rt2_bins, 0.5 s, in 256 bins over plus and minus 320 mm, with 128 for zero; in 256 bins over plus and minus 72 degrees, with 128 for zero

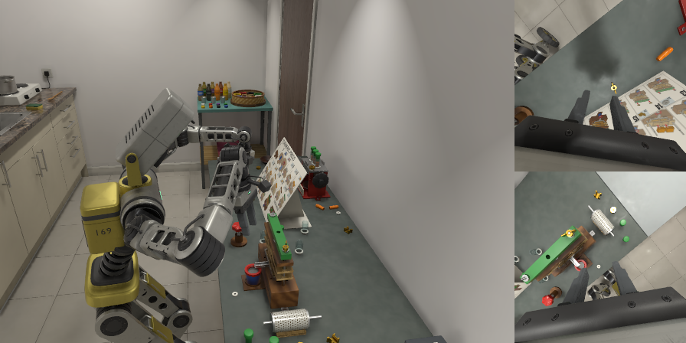R 332 -276 316, 18 -14 -97, -63 -78 0, 44. L 506 359 149, -4 5 -100, 84 54 0, 38. Base. Camera 54 -1115 911, 30 85 -43, 94 -33 2

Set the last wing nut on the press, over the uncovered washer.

0 120 129 132 126 125 163 154 141 133 116 125 125 163 168 128 128 128
